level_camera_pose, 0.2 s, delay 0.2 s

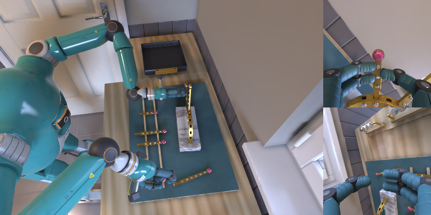R 3 642 183, 63 77 -9, -77 64 4, 18, tips 0 -18 130, 12 17 130, -12 17 130. L 99 713 602, 100 4 7, 7 -80 -59, 7, tips 0 13 130, 12 -10 131, -12 -11 131. Base. Camera 853, -2 81 59, 100 2 0
R501661296563577491423564504018t500500500i500500500m500500500 L525678400600504507507420441007t500500500i500500500m500500500 B500500500

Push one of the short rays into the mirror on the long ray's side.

L525679399600504507508420441000t500492495i500506497m500506497
